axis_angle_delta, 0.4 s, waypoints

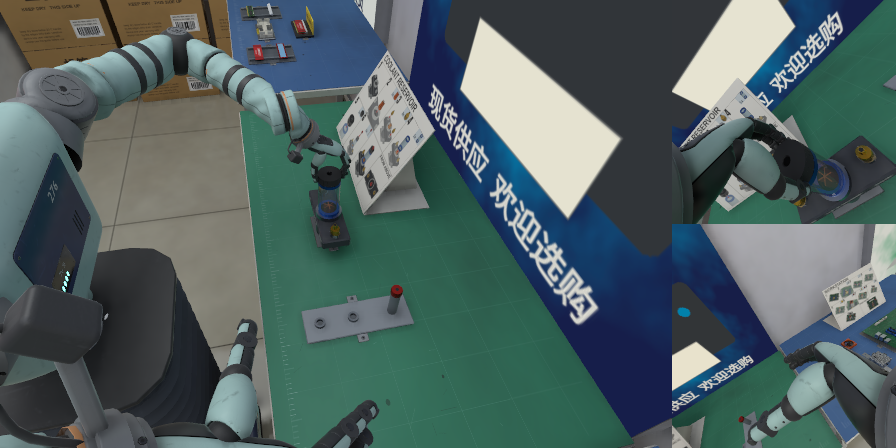R 362 -304 528, 44 76 -48, 71 -63 -33, 81, tips 13 -10 103, 18 89 104, 3 90 105. L 508 280 191, -1 1 -100, -99 -13 0, 49, tips 14 -7 105, 20 -70 105, 5 -69 105. Base. Camera 352 -412 801, 17 65 -74, 98 -22 3

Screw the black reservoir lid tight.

right position: 0.0 0.0 0.0; rotation: -0.30 0.87 -0.38 0.1
left position: 0.0 0.1 -0.1; rotation: -0.01 0.00 -1.00 45.3; gripper: 3.5; thumb: -0.2 -0.8 -0.1; index: 0.0 0.4 0.0; middle: 0.0 0.4 -0.1
base: 0.0 0.0 0.0
